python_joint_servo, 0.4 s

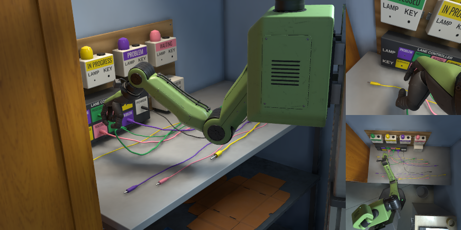R joints 28 5 100 -89 38, 620 -183 932, 14 29 -95, 85 -53 -4, 13, tips 17 27 106, 17 67 108, 6 43 74, -10 40 66. Torso joints 708. Base. Camera -32 936 1455, 33 -87 -36, -94 -34 -6
arm.servo_j([0.482, 0.085, 1.747, -1.552, 0.661])
arm.gripper.move(0.013)
arm.move_thumb(0.017, 0.027, 0.106)
arm.move_index(0.017, 0.067, 0.108)
arm.move_middle(0.006, 0.043, 0.074)
arm.move_ring(-0.010, 0.040, 0.066)
torso.move(0.708)
base.move(0.000, 0.000, 0.000)

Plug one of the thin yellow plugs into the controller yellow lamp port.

arm.servo_j([0.548, -0.004, 1.415, -1.247, 0.501])
arm.move_middle(0.006, 0.043, 0.075)
